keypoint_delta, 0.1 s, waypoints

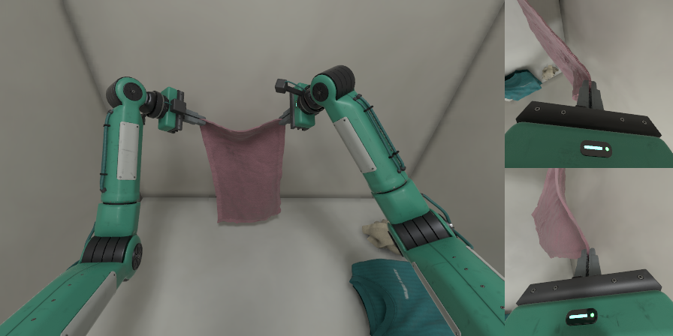R 95 267 621, -38 66 65, 0 -70 71, 3. L -158 270 625, 67 53 52, 0 -70 71, 3. Base. Head 0 35. Camera 1627, 0 58 81, 100 0 0

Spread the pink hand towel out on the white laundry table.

R508519491499495503499501497 L495517490500504498500498504 B500500500 E500505
